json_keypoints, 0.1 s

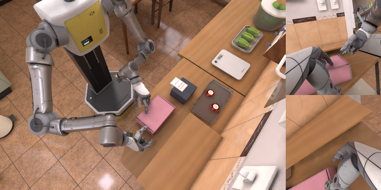R 720 -181 77, 5 87 -49, 74 -36 -56, 42, tips 12 11 134, 17 91 136, 7 47 80, -11 43 72. L 586 -94 60, 37 -47 -80, -91 -2 -41, 46, tips 12 -9 134, 16 -95 135, 7 -47 80, -11 -44 71. Base. Camera 806 -311 896, -29 31 -90, 74 67 -1
{"right": {"points": [713.9, -285.5, 136.0, 697.4, -169.8, 94.9, 743.4, -192.2, 60.0], "thumb": [12.0, 10.8, 134.3], "index": [16.5, 90.8, 135.6], "middle": [6.7, 47.2, 80.3], "ring": [-10.8, 43.2, 71.5]}, "left": {"points": [540.8, -38.6, 156.7, 555.7, -95.1, 46.8, 615.7, -93.8, 74.0], "thumb": [11.7, -8.7, 133.9], "index": [16.2, -94.8, 135.2], "middle": [6.7, -46.9, 80.1], "ring": [-10.6, -43.6, 71.2]}, "base": [0.0, 0.0, 0.000]}

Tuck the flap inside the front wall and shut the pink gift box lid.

{"right": {"points": [714.5, -301.8, 136.0, 697.8, -186.1, 94.8, 743.9, -208.7, 59.7], "thumb": [12.4, 11.0, 134.3], "index": [16.6, 90.7, 135.6], "middle": [6.7, 47.2, 80.4], "ring": [-10.8, 43.1, 71.8]}, "left": {"points": [541.0, -39.5, 154.3, 556.0, -95.3, 44.3, 614.9, -94.3, 70.8], "thumb": [11.3, -8.8, 133.8], "index": [16.1, -92.5, 135.2], "middle": [6.7, -47.0, 80.0], "ring": [-10.6, -43.0, 70.9]}, "base": [-0.1, -0.1, 0.000]}
